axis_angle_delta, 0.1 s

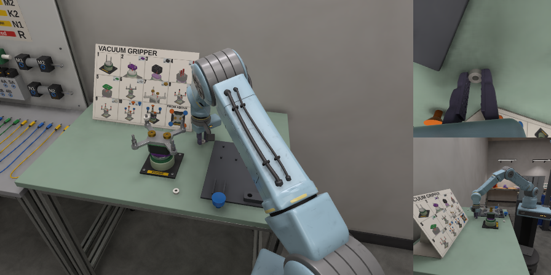R 520 -425 13, 0 0 -100, 48 88 0, 17. Base. Camera 149 261 651, 35 -70 -62, -89 -46 2

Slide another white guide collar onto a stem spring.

position: 0.0 0.0 0.0; gripper: 1.0
